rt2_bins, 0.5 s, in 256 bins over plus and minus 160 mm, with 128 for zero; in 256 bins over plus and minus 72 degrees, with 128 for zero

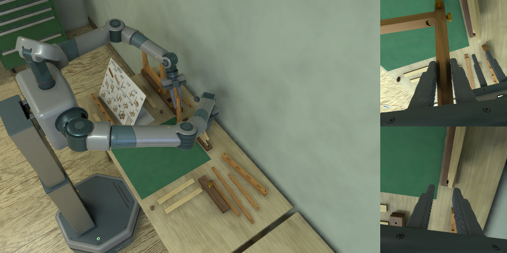R 721 -248 947, 0 0 -100, 100 0 0, 33. L 631 -103 1083, -8 -43 -90, 98 -21 1, 24. Base. Camera 5 -1095 2448, 35 49 -80, 83 -56 2

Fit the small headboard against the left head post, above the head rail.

0 128 128 128 128 128 128 190 134 141 117 128 128 142 253 128 128 128
